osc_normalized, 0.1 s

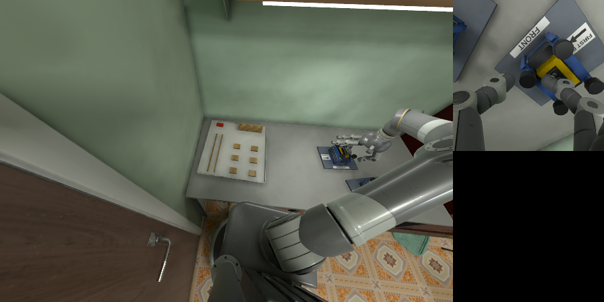R 594 -428 109, 0 0 -100, 59 81 0, 36, tips 0 -31 176, 30 126 156, 0 29 178, -30 125 157. Base. Camera 7 173 834, 52 13 -85, 24 -97 0

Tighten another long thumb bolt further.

[0.000, 0.000, 0.000, 0.000, 0.000, 0.000, 0.87, 0.000, 0.000, 0.000, 0.000, 0.000, 0.000, 0.000, -0.050, -0.044, 0.000, 0.000, 0.000, 0.000, 0.000, 0.000]
